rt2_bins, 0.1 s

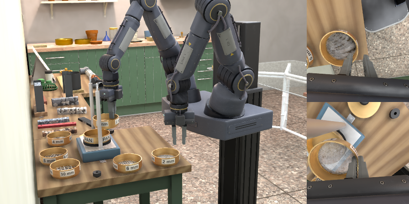R 431 -139 137, 0 0 -100, -84 -55 0, 2. L 289 151 82, 0 0 -100, -89 45 0, 24. Base. Camera 1042 1254 589, -49 -84 -25, -86 51 -2

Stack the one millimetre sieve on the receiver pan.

0 132 131 128 128 128 113 255 128 128 128 128 128 128 200 128 128 128
